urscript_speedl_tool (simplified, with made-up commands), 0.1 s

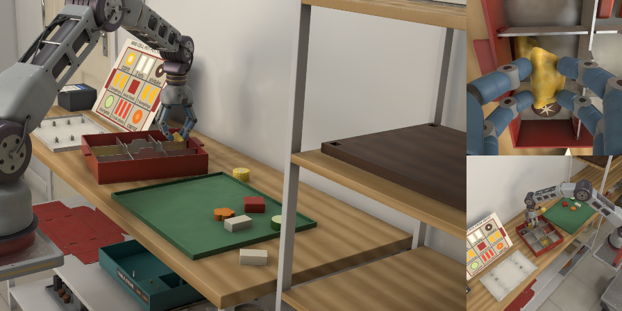R -144 572 1905, 1 100 0, -93 1 -36, 22, tips 18 -18 146, 18 20 146, -18 20 146, -18 -19 146. Base. Camera 657, 1 31 95, 100 -4 0

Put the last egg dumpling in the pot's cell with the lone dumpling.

speedl(in_tool([0.004, -0.007, 0.080, 0.00, 0.00, -0.18]), a=5)
rq_move(239)
set_thumb([0.000, 0.000, 0.000])
set_index([0.000, 0.000, 0.000])
set_middle([0.000, 0.000, 0.000])
set_ring([0.000, 0.000, 0.000])
set_base([0.000, 0.000, 0.00])
